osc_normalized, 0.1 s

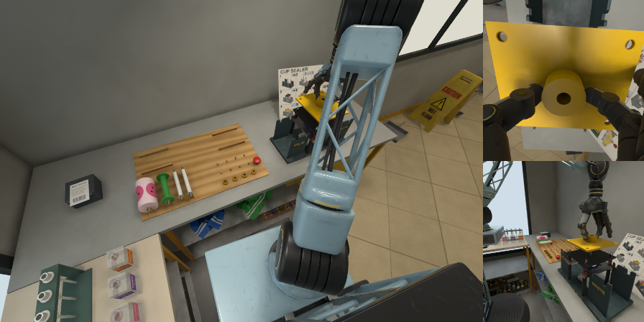R 648 -456 295, -1 0 -100, 100 9 -1, 49, tips 0 -37 176, 30 96 176, 0 36 178, -30 100 175. Base. Head -19 53. Camera 10 178 888, 57 -20 -80, -33 -94 0

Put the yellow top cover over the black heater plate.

[0.001, 0.000, -0.009, 0.000, 0.000, 0.000, 0.54, 0.000, 0.000, 0.000, 0.000, 0.000, 0.000, 0.000, 0.000, 0.000, 0.000, 0.000, 0.000, 0.000, 0.000, 0.000, 0.000, 0.000]
